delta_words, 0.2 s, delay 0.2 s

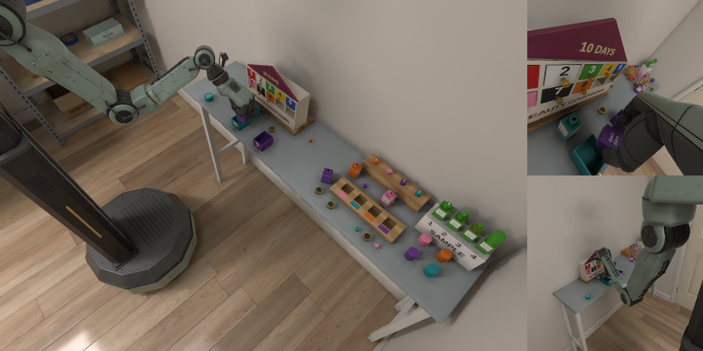R -98 919 904, 0 100 0, 88 0 -48, 20, tips 20 29 148, 20 82 150, 8 55 76, -14 51 67. Base. Camera 1008, -2 83 55, 100 2 0

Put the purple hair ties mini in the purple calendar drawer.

R right 46 up 3 near 82 cw 14 close 15t501510498i501492498m500500500r500499501 B500500500
